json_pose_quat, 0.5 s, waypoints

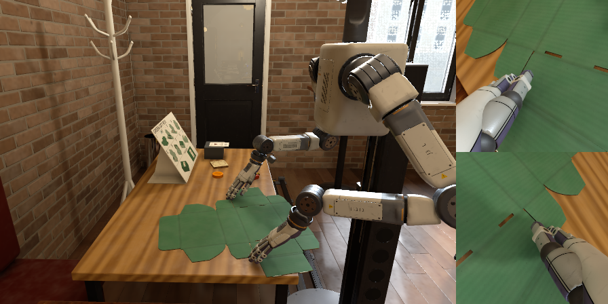R 341 -183 815, -22 -10 -97, 90 36 -24, 30, tips 56 104 74, 27 144 97, 5 153 102, -17 145 97, -40 121 88. L 260 248 816, -23 7 -97, -93 27 24, 29, tips 55 -104 75, 27 -143 97, 3 -153 102, -17 -145 97, -39 -121 88. Base. Camera 417 995 1413, 2 -94 -33, -100 -2 0
{"right": {"position": [0.341, -0.183, 0.815], "rotation": [0.066, -0.556, -0.822, 0.104], "gripper": 0.030, "thumb": [0.056, 0.104, 0.074], "index": [0.027, 0.144, 0.097], "middle": [0.005, 0.153, 0.102], "ring": [-0.017, 0.145, 0.097], "little": [-0.040, 0.121, 0.088]}, "left": {"position": [0.260, 0.248, 0.816], "rotation": [0.071, 0.596, -0.794, -0.099], "gripper": 0.029, "thumb": [0.055, -0.104, 0.075], "index": [0.027, -0.143, 0.097], "middle": [0.003, -0.153, 0.102], "ring": [-0.017, -0.145, 0.097], "little": [-0.039, -0.121, 0.088]}, "base": [0.000, 0.000, 0.000]}

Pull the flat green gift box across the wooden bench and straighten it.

{"right": {"position": [0.271, -0.201, 0.813], "rotation": [0.072, -0.539, -0.832, 0.109], "gripper": 0.028, "index": [0.027, 0.143, 0.097], "middle": [0.008, 0.149, 0.106], "little": [-0.040, 0.123, 0.085]}, "left": {"position": [0.253, 0.246, 0.814], "rotation": [0.072, 0.572, -0.810, -0.105], "gripper": 0.028, "thumb": [0.056, -0.104, 0.075], "index": [0.027, -0.144, 0.096], "middle": [0.005, -0.150, 0.105], "little": [-0.040, -0.123, 0.085]}}
